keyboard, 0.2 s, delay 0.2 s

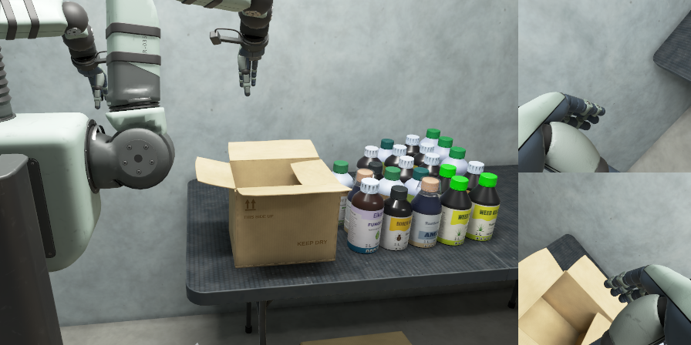R -29 200 1020, 0 100 1, -11 -1 99, 81, tips 13 -10 103, 18 89 104, 3 90 105, -11 90 102. L -418 265 1134, 0 100 0, 15 0 -99, 81, tips 13 10 103, 18 -89 104, 3 -89 105, -11 -90 102. Camera 729, 1 38 93, 100 -1 0

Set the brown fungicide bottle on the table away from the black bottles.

R> d41 f20 w16 i2 e5 L> w1
